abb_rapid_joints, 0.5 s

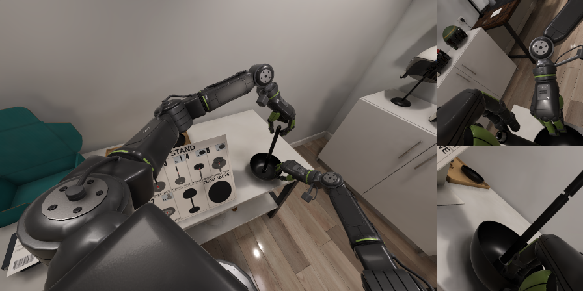R joints 47 5 -50 46 92 -47 -72, 571 69 50, 9 35 -93, 25 90 37, 0, tips 14 38 124, 23 50 125, 7 52 126, -10 43 56, -22 41 51. L joints 74 33 -60 73 90 -75 -34, 586 142 274, 0 1 -100, -38 92 1, 20, tips 16 -29 124, 24 -64 125, 6 -64 125, -10 -40 61, -21 -40 56. Torso joints 465. Base. Head 37 46. Camera 89 50 674, 55 41 -73, 60 -80 0
T_ROB_R: MoveAbsJ [47.4,4.7,-49.6,45.8,92.3,-47.2,-71.7], vmax, fine, tool0;
T_ROB_R: g_MoveTo 0.0;
T_ROB_R: Set_thumb [14.2,37.8,124.4];
T_ROB_R: Set_index [22.9,50.5,124.6];
T_ROB_R: Set_middle [6.5,52.3,125.6];
T_ROB_R: Set_ring [-10.3,42.8,56.2];
T_ROB_R: Set_little [-21.9,41.4,51.1];
T_ROB_L: MoveAbsJ [74.3,33.3,-59.5,72.6,90.5,-75.2,-34.5], vmax, fine, tool0;
T_ROB_L: g_MoveTo 20.2;
T_ROB_L: Set_thumb [15.7,-29.2,123.9];
T_ROB_L: Set_index [23.6,-64.3,125.1];
T_ROB_L: Set_middle [5.7,-64.5,124.9];
T_ROB_L: Set_ring [-9.5,-40.3,61.4];
T_ROB_L: Set_little [-21.2,-39.8,56.2];
Set_torso [464.6];
Set_base [0.0,0.0,0.0];
Set_head [36.9,46.4];

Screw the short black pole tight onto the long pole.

T_ROB_R: MoveAbsJ [47.5,4.6,-49.5,45.6,92.4,-47.3,-71.8], vmax, fine, tool0;
T_ROB_R: g_MoveTo 0.5;
T_ROB_R: Set_thumb [15.7,49.7,120.5];
T_ROB_R: Set_index [21.5,44.2,122.0];
T_ROB_R: Set_middle [6.1,48.1,123.5];
T_ROB_R: Set_ring [-10.6,42.3,55.7];
T_ROB_R: Set_little [-21.5,41.3,51.0];
T_ROB_L: MoveAbsJ [74.6,36.2,-66.3,94.0,54.2,-76.5,40.8], vmax, fine, tool0;
T_ROB_L: g_MoveTo 21.6;
T_ROB_L: Set_thumb [15.4,-28.5,124.7];
T_ROB_L: Set_index [23.5,-64.7,125.8];
T_ROB_L: Set_middle [6.7,-65.5,124.8];
T_ROB_L: Set_ring [-9.5,-40.2,66.1];
T_ROB_L: Set_little [-21.2,-39.8,58.2];
